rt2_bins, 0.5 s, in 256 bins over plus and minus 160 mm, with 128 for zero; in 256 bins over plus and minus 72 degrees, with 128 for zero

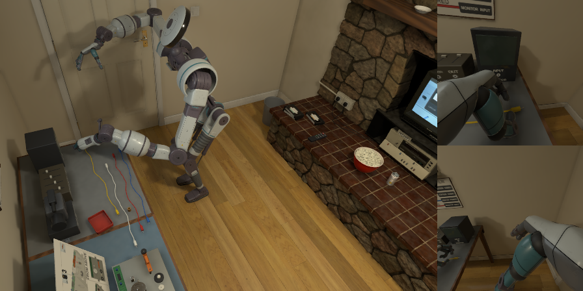R 600 -410 1107, 14 56 -82, 96 -27 -1, 119, tips 21 -14 152, 30 130 154, 6 130 154. L 767 33 812, 7 -57 -82, -99 -13 1, 16, tips 24 -32 134, 26 -84 135, 9 -54 93. Base. Camera 754 1659 2218, -37 -63 -68, -89 45 7

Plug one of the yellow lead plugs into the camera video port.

0 128 128 128 128 128 128 0 128 128 128 128 128 128 128 128 128 134 116 107 128 128 124 219 128 128 128 128 128 128 128 128 128 128 128 128
